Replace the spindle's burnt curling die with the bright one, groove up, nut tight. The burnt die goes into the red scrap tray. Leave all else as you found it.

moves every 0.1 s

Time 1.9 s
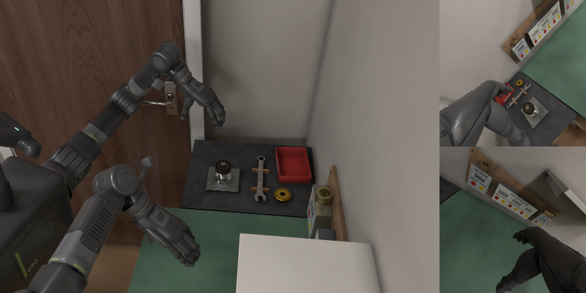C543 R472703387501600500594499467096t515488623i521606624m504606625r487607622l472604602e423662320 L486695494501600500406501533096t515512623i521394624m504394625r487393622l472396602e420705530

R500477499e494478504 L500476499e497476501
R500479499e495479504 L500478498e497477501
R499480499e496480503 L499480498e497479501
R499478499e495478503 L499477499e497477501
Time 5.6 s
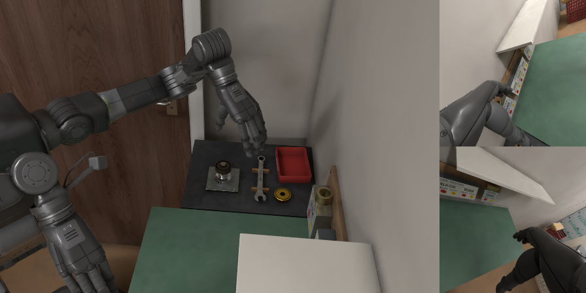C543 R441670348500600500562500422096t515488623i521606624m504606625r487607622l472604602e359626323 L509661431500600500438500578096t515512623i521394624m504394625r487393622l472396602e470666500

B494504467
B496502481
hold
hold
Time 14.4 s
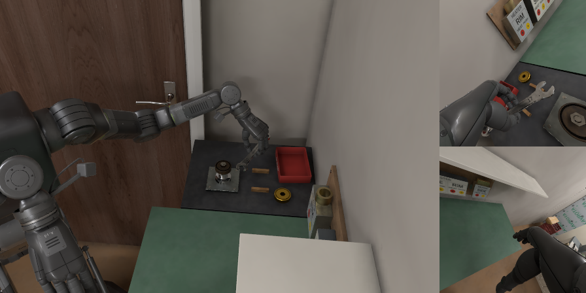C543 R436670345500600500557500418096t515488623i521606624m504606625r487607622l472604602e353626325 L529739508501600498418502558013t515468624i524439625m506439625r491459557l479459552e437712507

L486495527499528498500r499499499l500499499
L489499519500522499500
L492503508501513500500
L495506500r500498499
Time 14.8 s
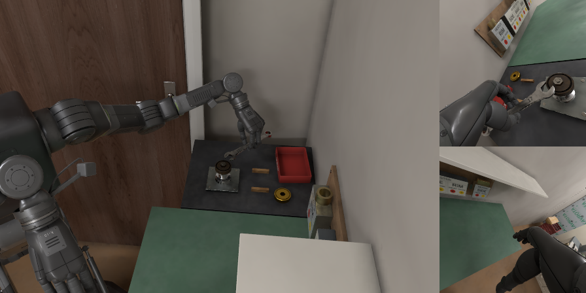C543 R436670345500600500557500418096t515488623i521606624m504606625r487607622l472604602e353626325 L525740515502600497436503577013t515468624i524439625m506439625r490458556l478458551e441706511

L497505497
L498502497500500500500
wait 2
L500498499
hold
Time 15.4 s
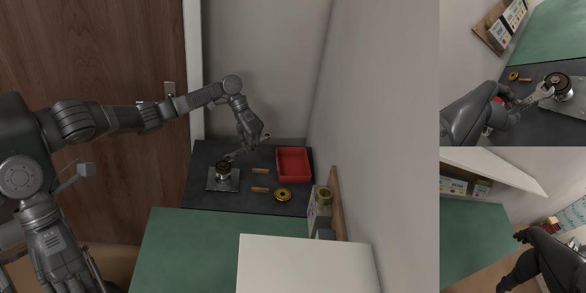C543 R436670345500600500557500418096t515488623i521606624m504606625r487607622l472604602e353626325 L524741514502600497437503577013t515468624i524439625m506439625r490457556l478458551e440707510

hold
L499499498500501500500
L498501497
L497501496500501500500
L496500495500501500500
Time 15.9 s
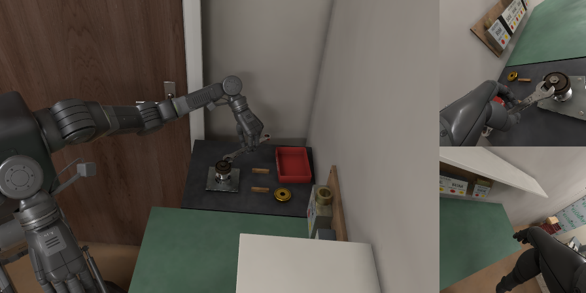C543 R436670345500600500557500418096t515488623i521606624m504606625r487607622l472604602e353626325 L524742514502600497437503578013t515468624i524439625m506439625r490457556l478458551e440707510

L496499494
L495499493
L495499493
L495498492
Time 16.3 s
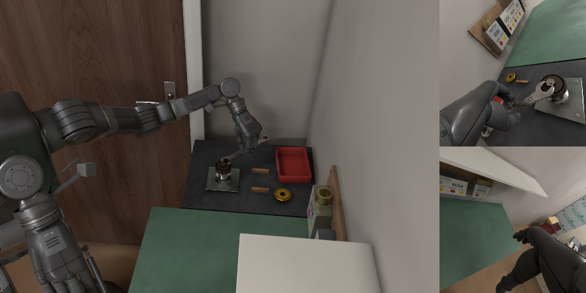C543 R436670345500600500557500418096t515488623i521606624m504606625r487607622l472604602e353626325 L522742512502600497438504578013t515468624i524439625m506439625r490457556l478458551e438709510

L495498492
L495498492
L495499493
L496498494
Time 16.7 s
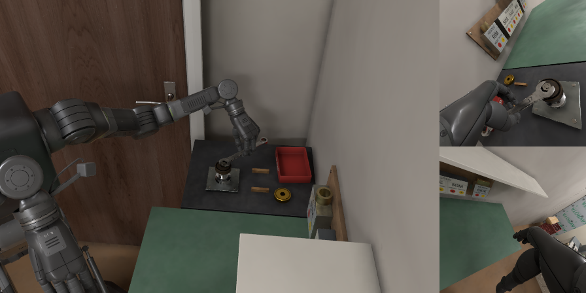C543 R436670345500600500557500418096t515488623i521606624m504606625r487607622l472604602e353626325 L520742509502600497438504578013t515468624i524439625m506439625r490457556l478458551e436711510

L497498496
hold
hold
L497499500500497500500t502483495i499508498m499509496
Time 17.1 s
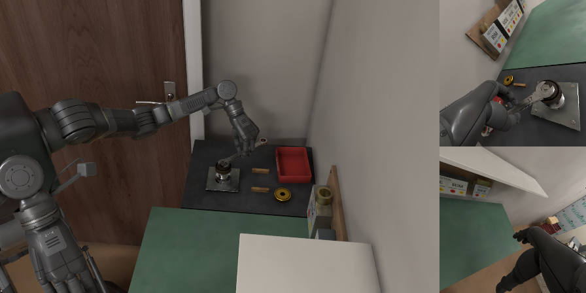C543 R436670345500600500557500418096t515488623i521606624m504606625r487607622l472604602e353626325 L520742508502600497438504578013t515468624i524439625m506439625r490457556l478458551e435711510

L495499502500495500500t503479493i498510497m499511495
L493498504500494500500t503478492
L493498505500494500500t503478492i498511496m500512494
L491499506500492500500i498512496
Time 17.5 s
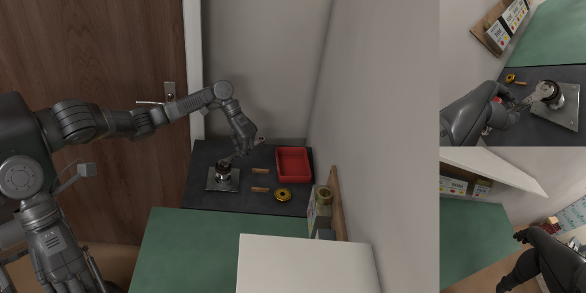C543 R436670345500600500557500418096t515488623i521606624m504606625r487607622l472604602e353626325 L519742510503600497432504573012t515465624i524438626m506438626r490457556l478458551e432713510

L490499506500489500500t503481493i498514495m499515493
L488499507501487501500
L487499508501486501500
L486499508500486501500
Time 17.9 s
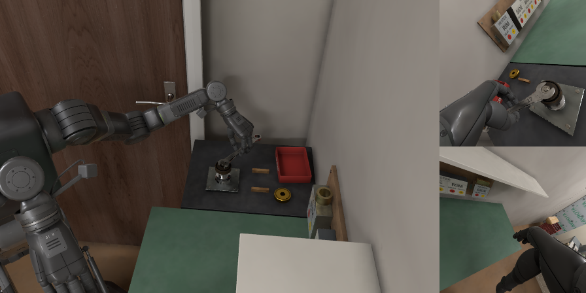C543 R436670345499600500557500418096t515488623i521606624m504606625r487607622l472604602e353626325 L516742511503600497421504561012t514464624i524438626m506437626r490457556l478458551e427716509

L487499506500486501500
L487499505500486501500
L488499504501486501500
L489499504501486500500t505481493
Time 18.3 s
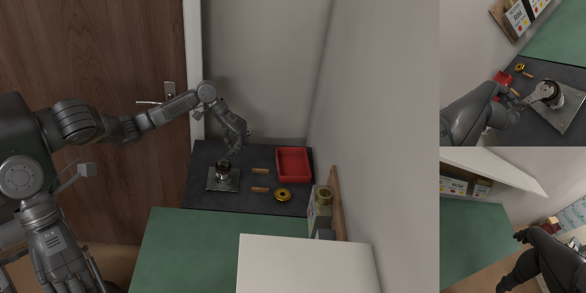C543 R436670345500600500557500418096t515488623i521606624m504606625r487607622l472604602e353626325 L512742514503600498410504544012t515465624i524438626m506438626r490457556l478458551e420719508

L490499503500486500500
L490499502500487500500
L491498501500488500500
L493498500500490500500
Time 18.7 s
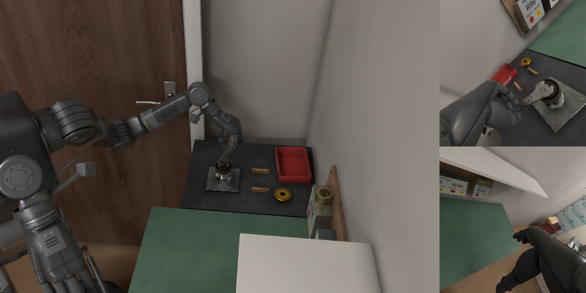C543 R436669345500600500557500418096t515488623i521606624m504606625r487607622l472604602e353626325 L508742516504600499404504527012t516467624i524440625m506440625r490457556l478458551e415723506

L495499499500493500500t503478491i498512496m500512494
L497498499500496500500
hold
hold
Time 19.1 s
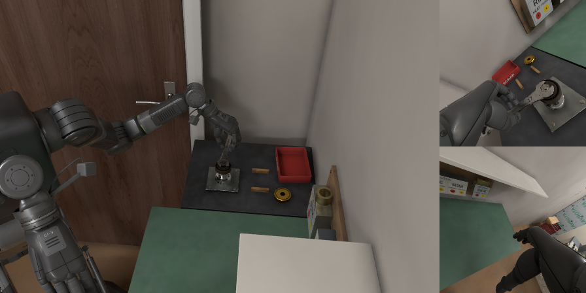C543 R436669345500600500557500418096t515488623i521606624m504606625r487607622l472604602e353626325 L507742516504600498402504520012t516467624i524440625m506440625r490457556l478458551e413724505

hold
hold
L499499502
L499499506
L499498510
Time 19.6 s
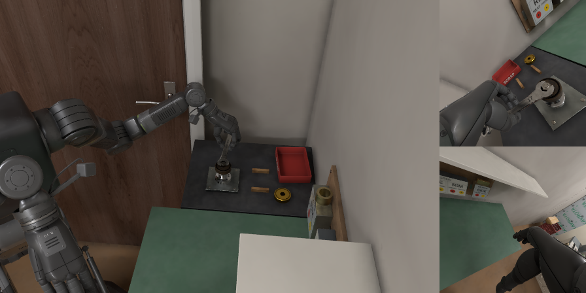C543 R436670345500600500557500418096t515488623i521606624m504606625r487607622l472604602e353626325 L507742518504600498402504520012t516467624i524440625m507440625r490457556l478458551e413723505

L499496513
L499492513501500500500
L499488512
L501483506
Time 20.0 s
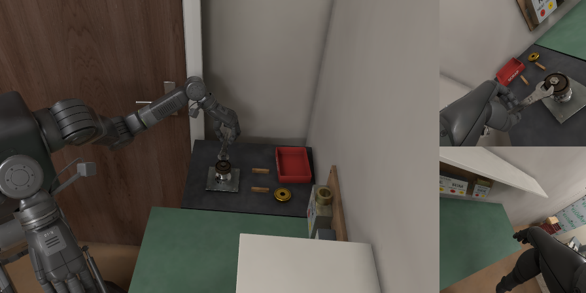C543 R436669345500600500557500418096t515488623i521606624m504606625r487607622l472604602e353626325 L506739523504600499402504520012t516467624i524440625m506440625r490457556l478458551e414721508

L503481499500499500500
L512485487500498501500t501478492m499511495
L521491477501497501500
L528497469501497501500
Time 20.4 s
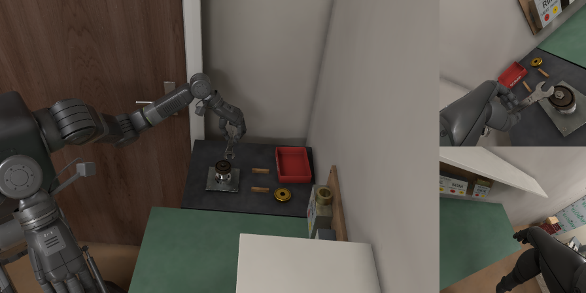C543 R436669345500600500557500418096t515488623i521606624m504606625r487607622l472604602e353626325 L512735518503600500402503517012t516467624i524440625m506440625r490457556l478458551e419719509

L530500466500497501500
L531502464500496501500
L530504465500496501500
L528510468501497501500
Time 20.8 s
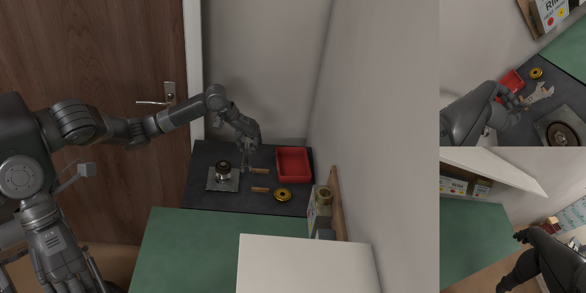C543 R436670345500600500557500418096t515488623i521606624m504606625r487607622l472604602e353626325 L525737504501600500401501512012t516467624i524440625m506440625r490457556l478458551e429719505

L525517471
L520526475500499500500
L517531479
L512530485
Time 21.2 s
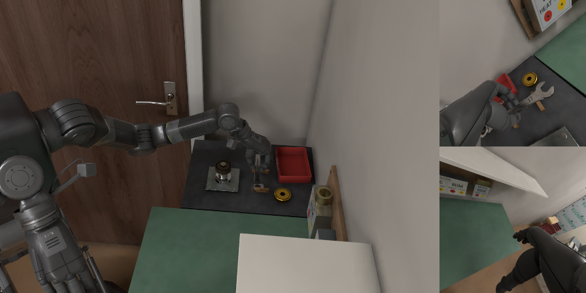C543 R436670345500600500557500418096t515488623i521606624m504606625r487607622l472604602e353626325 L533748494500600500401500511012t516467624i524440625m506440625r490457556l478458551e435721500

L508524489
L504518494
L501514497
L499510499
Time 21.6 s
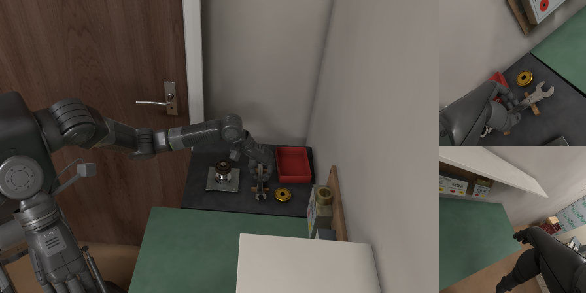C543 R436670345500600500557500418096t515488623i521606624m504606625r487607622l472604602e353626325 L535756492500600500401500511012t516467624i524440625m506440625r490457556l478458551e435723497

L499508499
hold
hold
L499498500
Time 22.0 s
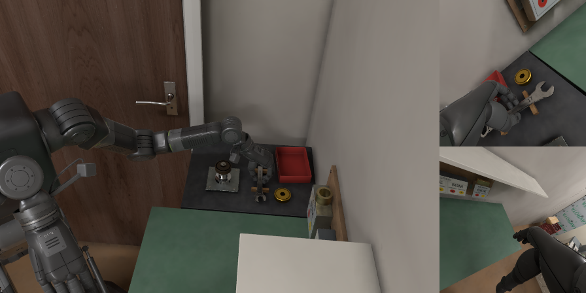C543 R436670345500600500557500418096t515488623i521606624m504606625r487607622l472604602e353626325 L535758492500600500401500511012t516467624i524440625m506440625r490457556l478458551e435724496

hold
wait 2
L499499499t501483495i498509497m500508497
Lt500494499i499503499m500503499
Lt500501500i500499500m500499500
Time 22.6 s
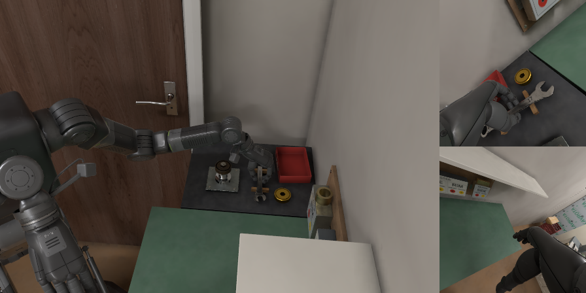C543 R436670345500600500557500418096t515488623i521606624m504606625r487607622l472604602e353626325 L535758492500600500401500511013t515468624i524440625m506440625r490457556l478458551e435724496

hold
Lt500501500i500498500m500498500
L500499499t500502500i500498500m500498500
Lt500505500i500494500m500495500r500501501l500501501
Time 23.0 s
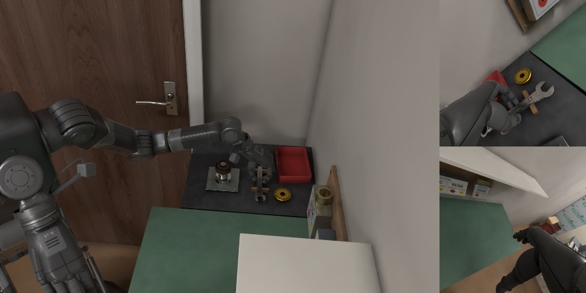C543 R436670345500600500557500418096t515488623i521606624m504606625r487607622l472604602e353626325 L535758492500600500401500511018t515470625i524437626m506438625r490457556l478458551e435724496

Li500495500m500495500r500501502
Lt500502500r500502506l501502505
Lr500501504l500501504
L499498499r500503504l500500504
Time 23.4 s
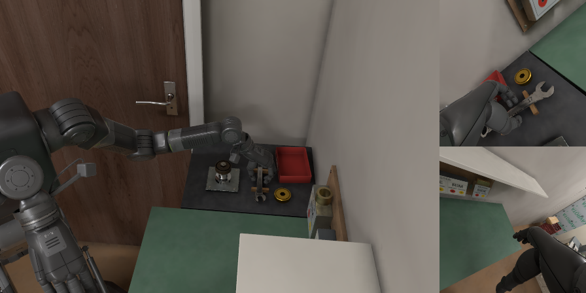C543 R436670345500600500557500418096t515488623i521606624m504606625r487607622l472604602e353626325 L535758492500600500401500511026t515474625i524433626m506433625r490459561l478460555e435724496

L499494499r500501505l500501504
L499489500l501501504
L498481500
L496475500
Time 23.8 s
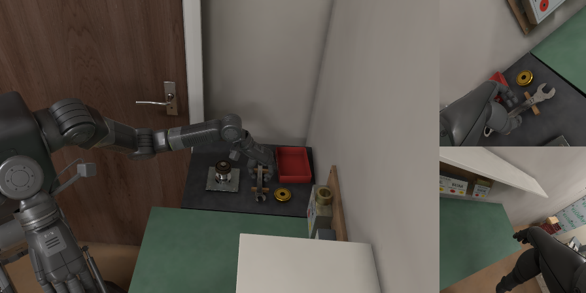C543 R436670345500600500557500418096t515488623i521606624m504606625r487607622l472604602e353626325 L535755492500600500401500511026t515474625i524433626m506433625r490460565l479461559e435723497

L493474500r500500501
L491477500
L493485499
hold
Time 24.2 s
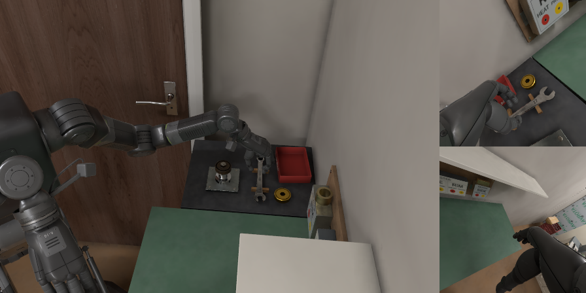C543 R436670345500600500557500418096t515488623i521606624m504606625r487607622l472604602e353626325 L532746493501600500401501511026t515474625i524432626m506433625r490460566l479461559e435722500

L499499499
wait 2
Lt500501500i500498500
Lt500509501i499489502m499508494
Lt499523502i497475502m499519478
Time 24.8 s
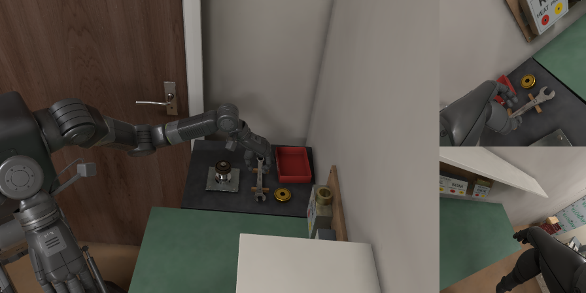C543 R436670345500600500557500418096t515488623i521606624m504606625r487607622l472604602e353626325 L532746493500600500401500511029t515476625i524429626m506435624r490460566l479461560e435722500

Lt500529500i494472500m499521463
Lt500529497i493474496m499512461
Li495485496m501505472
Lm501502490
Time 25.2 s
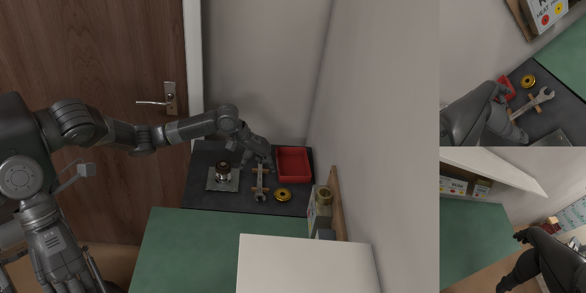C543 R436670345500600500557500418096t515488623i521606624m504606625r487607622l472604602e353626325 L532746493500600500401500511068t515509624i517397625m505455580r490460566l479461560e435722500

Li498498499m501501494
hold
Lt500496501i499501500m500500497
L499498499500501500500t500489501i500506501
